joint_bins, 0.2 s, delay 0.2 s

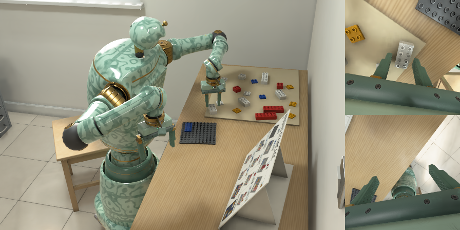R joints 152 79 -108 112 -130 148 -170, 404 -411 234, 1 0 -100, -55 -83 -1, 110. L joints 102 56 -88 136 -127 112 -15, 385 206 52, 0 1 -100, -86 -51 -1, 46. Torso joints 207. Base. Camera 971 -1417 1144, -37 74 -56, 91 42 -5

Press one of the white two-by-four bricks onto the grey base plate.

128 128 128 128 128 128 128 255 125 128 126 127 125 125 129 106 128 128 128 128
